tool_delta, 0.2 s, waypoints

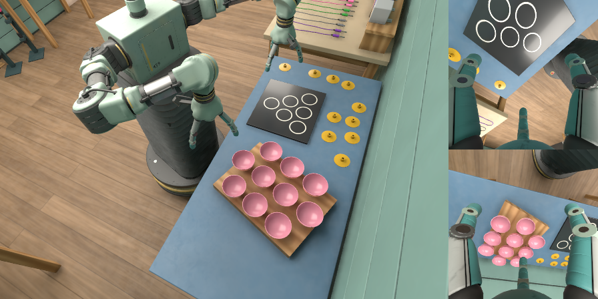R -95 675 512, 0 100 0, 69 0 73, 142, tips 0 -82 147, 71 41 147, -71 41 147. L 175 721 895, 0 100 0, -69 0 -73, 142, tips 0 82 147, 71 -41 147, -71 -41 147. Base. Camera 952, -6 84 54, 100 8 0

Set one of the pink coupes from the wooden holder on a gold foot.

R498500502500500500500 L503503500500500500500 B523489472
